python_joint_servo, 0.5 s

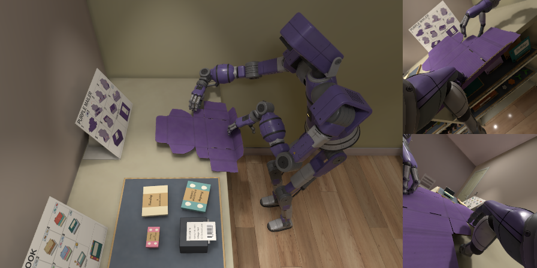R joints 59 39 -24 42 123 -76 -99, 565 -289 879, 28 54 -79, 36 71 61, 57, tips 15 11 124, 21 83 125, 4 83 126, -12 83 122. L joints 47 7 -71 115 -4 -98 59, 337 -103 850, -4 1 -100, -97 23 4, 96, tips 15 20 119, 21 -112 121, 4 -114 121, -13 -114 118. Torso joints 467. Base. Camera 717 965 2048, -10 -67 -74, -99 13 1
right.servo_j([1.035, 0.684, -0.416, 0.731, 2.147, -1.324, -1.736])
right.gripper.move(0.057)
right.move_thumb(0.015, 0.011, 0.124)
right.move_index(0.021, 0.083, 0.125)
right.move_middle(0.004, 0.083, 0.126)
right.move_ring(-0.012, 0.083, 0.122)
left.servo_j([0.812, 0.118, -1.241, 2.004, -0.068, -1.717, 1.029])
left.gripper.move(0.096)
left.move_thumb(0.015, 0.020, 0.119)
left.move_index(0.021, -0.112, 0.121)
left.move_middle(0.004, -0.114, 0.121)
left.move_ring(-0.013, -0.114, 0.118)
torso.move(0.467)
base.move(0.000, 0.000, 0.000)

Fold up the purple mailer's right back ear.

right.servo_j([1.036, 0.679, -0.420, 0.737, 2.143, -1.327, -1.735])
right.move_middle(0.004, 0.083, 0.125)
right.move_ring(-0.013, 0.083, 0.122)
left.servo_j([0.812, 0.118, -1.237, 2.000, -0.061, -1.717, 1.028])
left.move_thumb(0.015, 0.019, 0.119)
left.move_index(0.022, -0.116, 0.118)
